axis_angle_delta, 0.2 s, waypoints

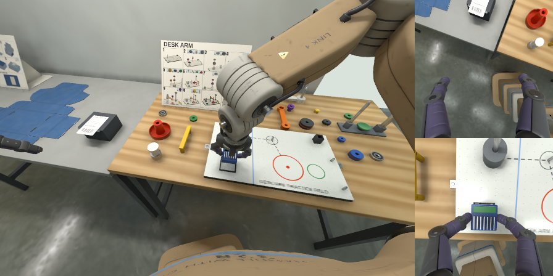R 371 -155 905, 27 -11 -96, -39 -92 0, 44, tips 0 -30 146, 0 31 146. L 356 357 1079, 29 0 -96, 0 -100 0, 126, tips 0 75 146, 0 -74 147. Base. Head -13 49. Camera 101 -16 1321, 64 -15 -75, -22 -98 0

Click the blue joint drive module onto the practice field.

right position: -0.1 0.1 -2.4; rotation: 0.67 -0.40 -0.62 0.2; gripper: 2.9; thumb: 0.0 1.8 -0.5; index: 0.0 -2.7 -0.8
left position: 0.0 0.0 0.0; rotation: 0.59 0.76 0.26 0.4
base: 0.0 0.1 -0.1
